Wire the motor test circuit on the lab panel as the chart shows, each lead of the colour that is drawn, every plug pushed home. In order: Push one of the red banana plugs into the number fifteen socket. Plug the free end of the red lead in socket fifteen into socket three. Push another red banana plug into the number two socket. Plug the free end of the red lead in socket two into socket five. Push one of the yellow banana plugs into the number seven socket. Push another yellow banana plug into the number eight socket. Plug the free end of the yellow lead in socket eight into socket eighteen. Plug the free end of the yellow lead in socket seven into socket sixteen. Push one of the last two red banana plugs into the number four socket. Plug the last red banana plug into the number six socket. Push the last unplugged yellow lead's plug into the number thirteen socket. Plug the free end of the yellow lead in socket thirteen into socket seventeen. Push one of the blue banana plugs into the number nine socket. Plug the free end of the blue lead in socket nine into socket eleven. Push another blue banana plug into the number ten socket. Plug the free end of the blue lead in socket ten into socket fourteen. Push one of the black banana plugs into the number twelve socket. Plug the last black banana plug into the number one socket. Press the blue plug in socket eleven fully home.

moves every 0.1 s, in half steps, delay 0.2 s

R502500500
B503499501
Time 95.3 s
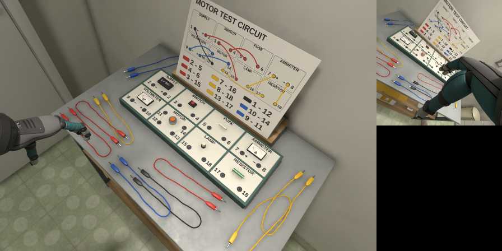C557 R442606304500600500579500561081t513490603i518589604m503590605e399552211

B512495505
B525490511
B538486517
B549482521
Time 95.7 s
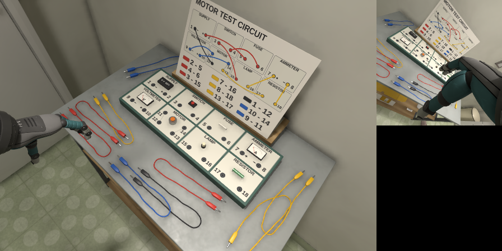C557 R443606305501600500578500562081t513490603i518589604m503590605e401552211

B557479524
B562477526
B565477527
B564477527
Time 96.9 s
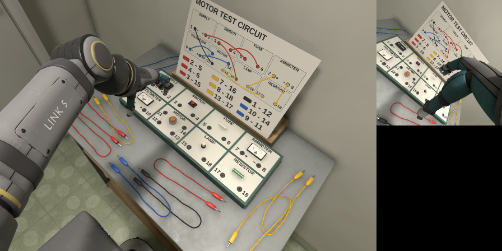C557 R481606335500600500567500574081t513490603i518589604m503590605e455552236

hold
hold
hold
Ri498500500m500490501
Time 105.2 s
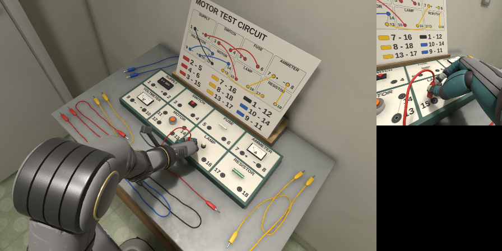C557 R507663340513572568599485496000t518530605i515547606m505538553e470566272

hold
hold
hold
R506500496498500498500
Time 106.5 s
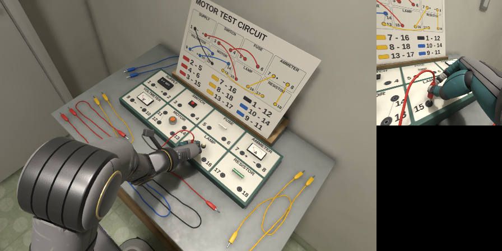C557 R510664339517572567598480497000t517530605i514547606m505538553e470567273

R488508501496500474500
R490510501496500474500
hold
R498508502497500490500
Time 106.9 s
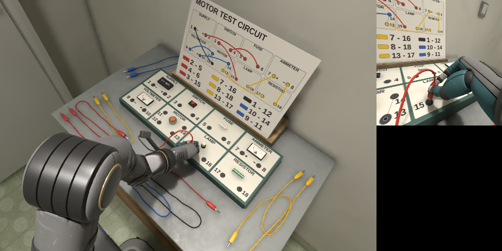C557 R509665339523571566596472497000t516530604i513547606m505538553e470569276

R500504500
hold
hold
hold
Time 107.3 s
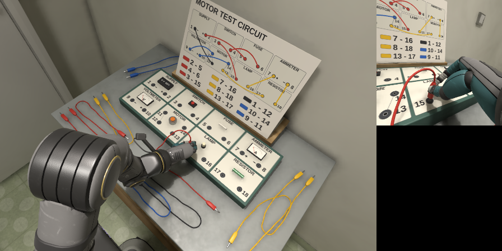C557 R508666339528570565593464498000t516530604i513547606m505538553e469571278

R502504500t499522491i504478490
R502506500t502532483i507468481
R502512500t502535480i508466478
R502516500i508465477
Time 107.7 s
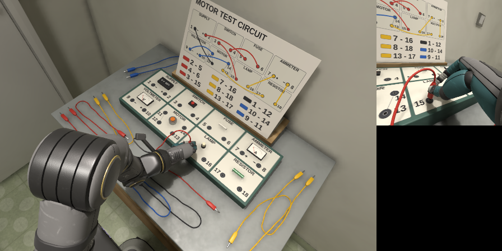C557 R508666339529570565593464498000t516530604i513547606m505538553e469571278

R502520498
R502524498500500500500
R502528498
R502530500
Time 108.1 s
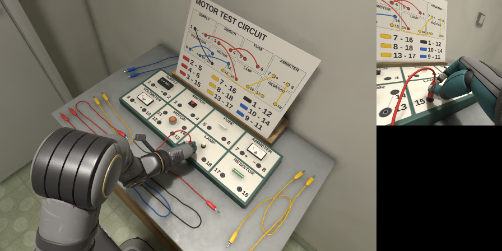C557 R508667339529570565593464498000t517532604i513548606m505538553e469572279

R502528500
R504520500t500526487i506472485
R504510500t500509497i502490497
R504502500t500499500i500501500
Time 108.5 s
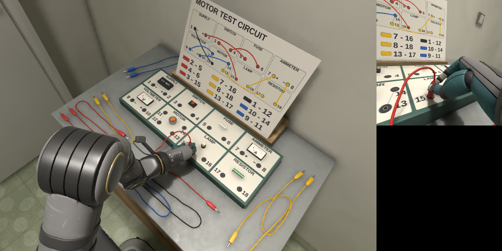C557 R508668339529569566593463497000t518532604i513548606m505538553e469574281

R504500500
Rt499498500i499501499
Rt499498500i500501500
Rt498495500i499505499m500500501
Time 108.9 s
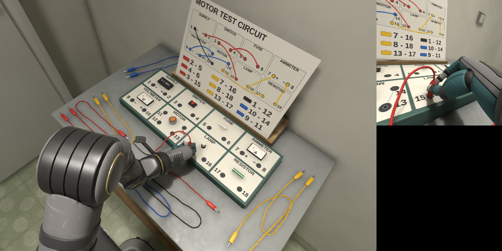C557 R508669339529570565593464498002t519530604i514551606m505538553e469574281

Rt495491500i499508499m500501503
Rt494491500i499506500m500500504
Rt496496500i500503500m500499507
R498484492t498500500
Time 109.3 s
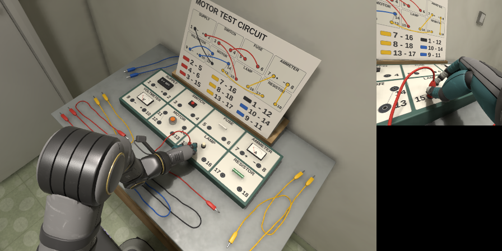C557 R508669339529570565593464498009t517525604i513554605m505538554e469573281

R493462480m500500503
R492426463490498503500m500500502
R499390450474494506500
R510386440453488509500
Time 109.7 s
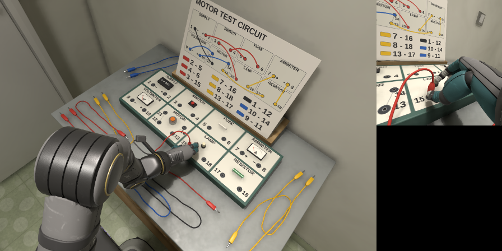C557 R508667338529570565593464498014t513521604i513557605m506537560e469572279

R520406435437482512500m500500501
R524442437425476512500
R526470441421472507500
R527486446420470503500
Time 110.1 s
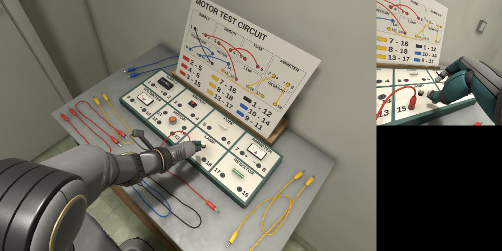C557 R508652330524582552594467508013t513521604i513557605m506537562e464558260

R527494446420468497500
R527500444420468491500
R525506443421466487500
R523522443421464481500
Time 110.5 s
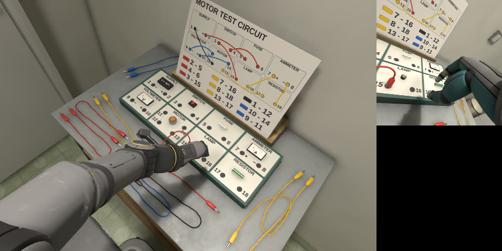C557 R512649320517597518592478532013t513521604i513557605m506537562e461554249

R521544443423462477500
R521578445425462474500
R519616447432464472500
R517630453442468472500
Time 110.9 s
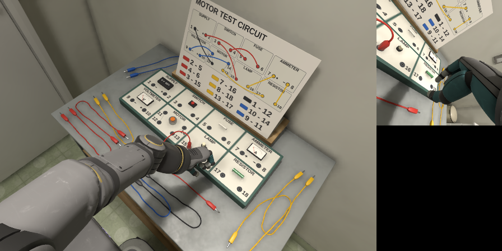C557 R516651310526595482583488555013t513521604i513557605m506537562e462555250

R512624463453472475500
R510590475469478482500
R505554484
hold
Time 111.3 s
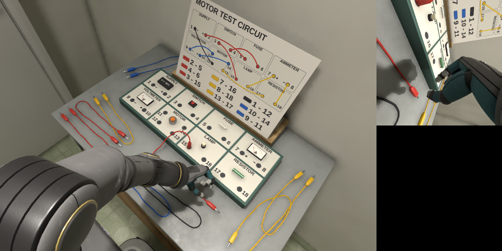C557 R519668302544580459571498571013t513521604i513557605m506537562e467561265

hold
hold
hold
R504506496
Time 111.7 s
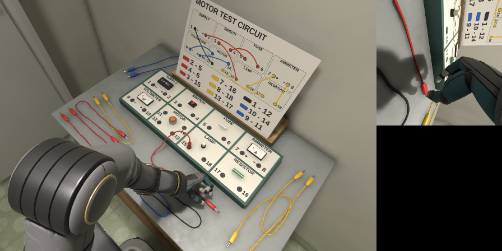C557 R520675300550574456566500575013t513521604i513557605m506537562e469566271

R508514492
R513524487
R515530485t500502500i500497500
R515532485t500505500i500495500
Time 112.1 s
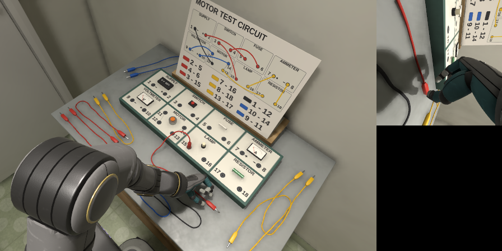C557 R521676300550574456566500575013t513521604i513557605m506537562e470566272

R515530487i500495500
Rt500504500i500495500
Rt500504500i501495500
Rt500504500i501495500
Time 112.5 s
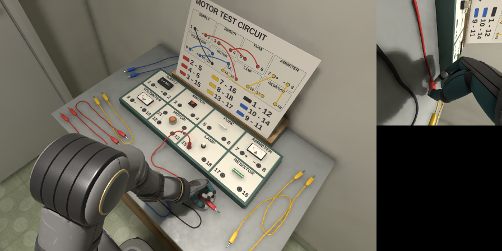C557 R523680298550574456566500575007t513526604i513553605m506537562e472569275

Rt500504500i501494500
Rt500502499i500496499
R500498500t500508497i501490496m500500499
R500476504502502502500t501515494i503484493m500500497
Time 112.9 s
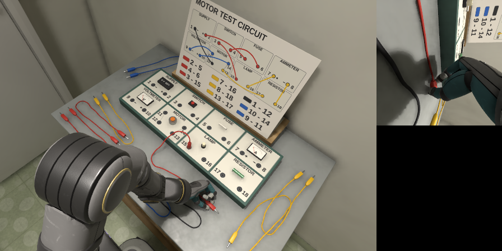C557 R523681297550574456566500575003t513528605i513550606m506537562e472570275

R497448514506506506500t501512496i502488495
R494428542515516515500t501507498i501494498m500500497
R486422571528528528500m500500497
R480426597538536534500
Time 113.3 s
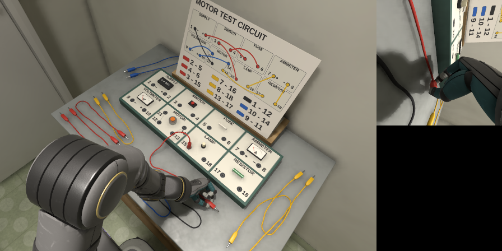C557 R523677298548576456567500574001t513529604i514548605m506537559e472568274

R477432613546540539500m500500497
R475436617552540537500
R475440617554542535500t501509498i501491497m500500498
R473440617556542533500t501511497i501489496m500500498
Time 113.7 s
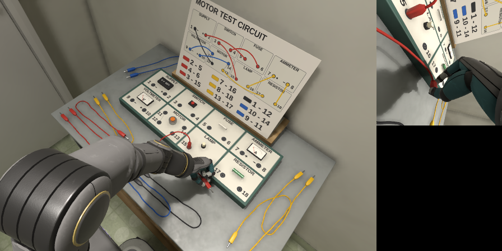C557 R519667312527589465579500561002t513528604i514548605m506537556e469562266

R473442615558542530500t502513496i502488495m500500498
R471444614558542528500t502514495i503486495m500500498
R471448612561542524500t502516494i503485494
R471460612561542520500i502484493
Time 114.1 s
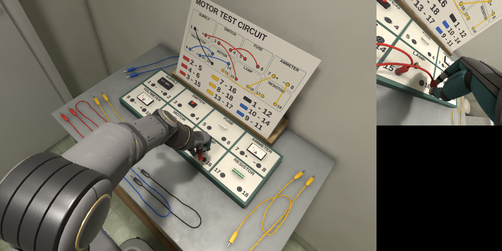C557 R514658330506599489591500542002t513529604i513548605m506537554e470562265

R469478612563542516500t502516494
R469498612563542512500
R467510612564542508500
R467520612566542506500
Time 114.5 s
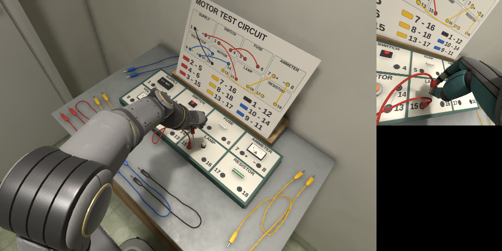C557 R509653349496598520598500520001t512529604i513548605m506537553e469563267

R465524612566542502500
R465528612566540498500
R466532608562540494500
R471544590553532493500
